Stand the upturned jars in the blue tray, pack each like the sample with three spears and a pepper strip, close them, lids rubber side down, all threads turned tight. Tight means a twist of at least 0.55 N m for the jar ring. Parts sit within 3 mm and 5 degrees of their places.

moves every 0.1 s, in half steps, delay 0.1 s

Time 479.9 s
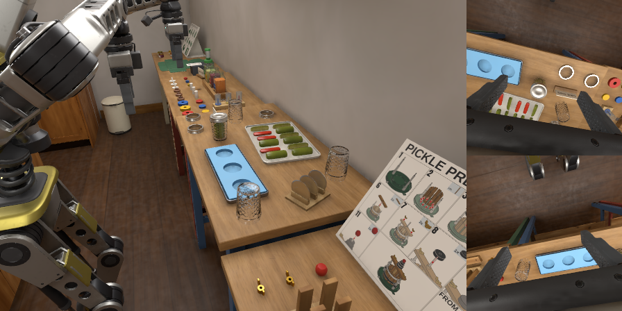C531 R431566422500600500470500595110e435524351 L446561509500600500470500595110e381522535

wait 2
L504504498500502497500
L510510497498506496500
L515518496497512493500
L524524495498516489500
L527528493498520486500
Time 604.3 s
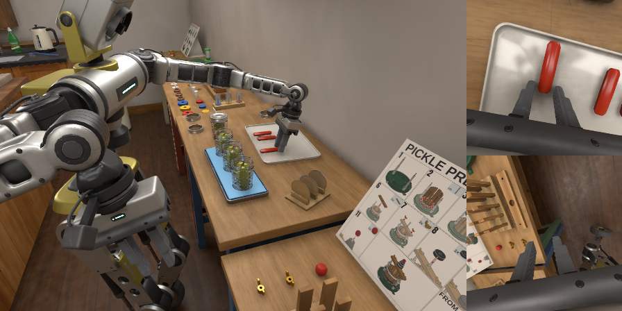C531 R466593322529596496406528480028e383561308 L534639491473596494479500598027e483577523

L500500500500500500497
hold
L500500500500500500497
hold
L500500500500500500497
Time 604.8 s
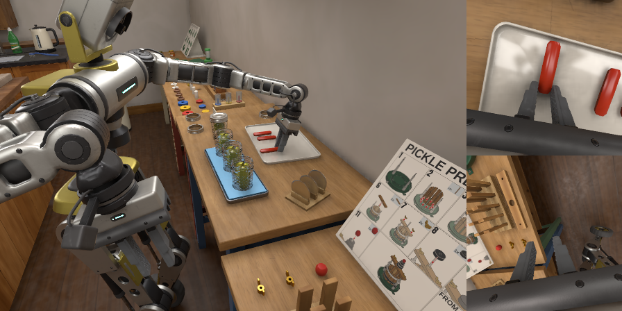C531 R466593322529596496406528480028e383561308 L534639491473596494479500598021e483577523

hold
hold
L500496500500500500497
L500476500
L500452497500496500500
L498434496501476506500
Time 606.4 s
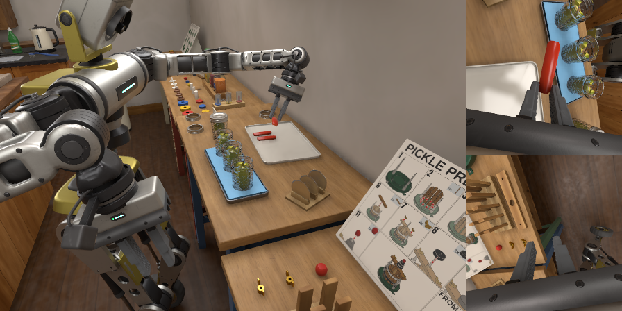C531 R466593322529596496406528480028e383560308 L527603481460583461409460508018e482566528

L473466456514426552500
L470470453515430555500
L467474454517432559500
L468478452517434562500
L468482449516438566500
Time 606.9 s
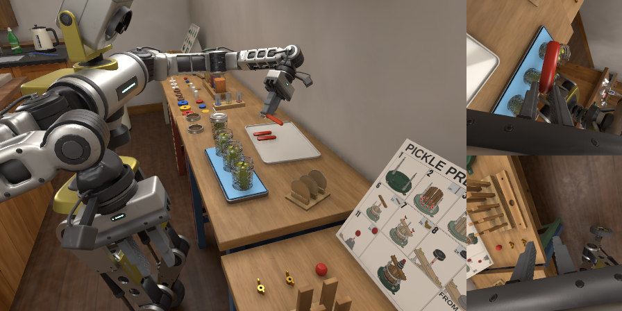C531 R466593322529596496406528480028e383560308 L519594468456568442455427449018e479566532

L468486449517442569500
L468488449518444570500
L465490450519448573500
L466492448518452575500
L466494448519456576500
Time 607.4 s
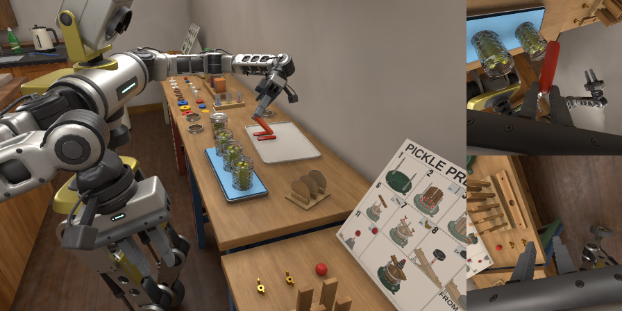C531 R466593322529596496406528480028e383560308 L509590454453549427538436433018e476569536

L466498448518458577500
L464502444516464573500
L462506443514472567500
L462512443508482543500
L468516449503492517500
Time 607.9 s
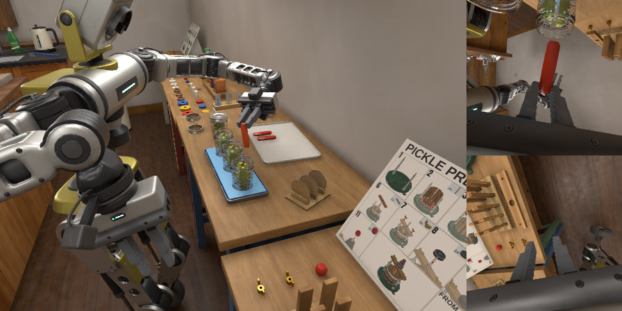C531 R466593322529596496406528480028e383560308 L499590439454529416586492450018e475572537

L479512470
hold
hold
hold
hold
L502524501503500500500
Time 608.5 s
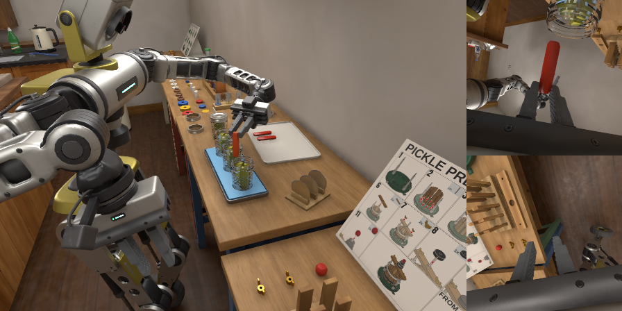C531 R466593322529596496406528480028e383560308 L495593432455527415588500453018e475573536

L502550501
L502568501
L500576500
L500560500
L500538500
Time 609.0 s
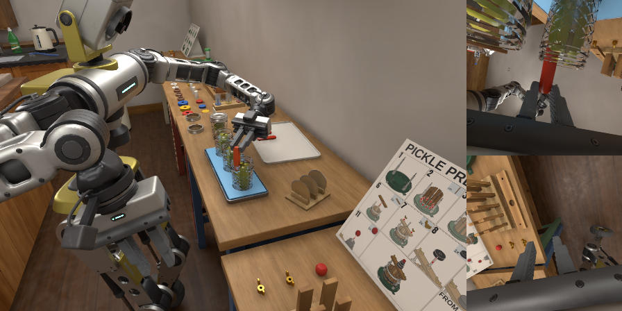C531 R466593322529596496406528480028e383560308 L495606432455528415588500453018e475579534

L500518500
L500506500
hold
hold
L500500500500502500510
hold
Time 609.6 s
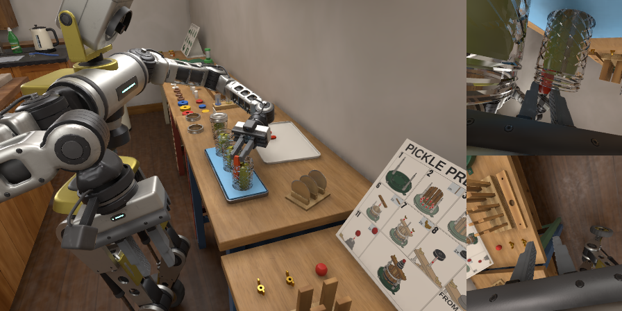C531 R466593322529596496406528480028e383560308 L495612432455528415588500453018e475581533

hold
hold
L502496501500500500508
L503482510501500498500
L505468524504500491500
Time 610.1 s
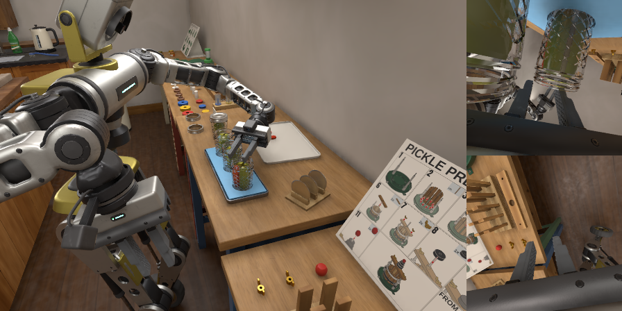C531 R466593322529596496406528480028e383560308 L495611432454528416588500452036e475581533

L515466555514502471500
L522470585524504450500
L526480600528508441500
L527492603532512439500
L528500604536516440500
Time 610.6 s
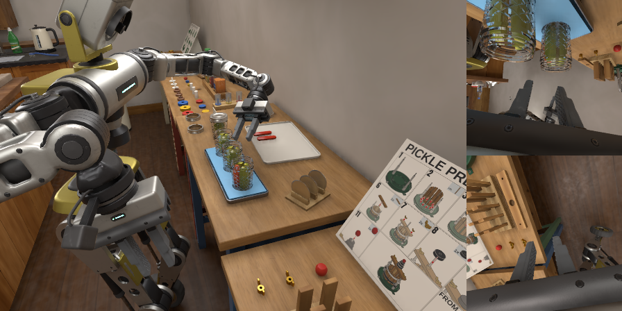C531 R466593322529596496406528480028e383560308 L500604449466554423583479448036e469568544

L528504604538520441500e460460535
L528508604540524445500e466466527
L528514604544526450500
L527520603547528452500
L528526602547528455500
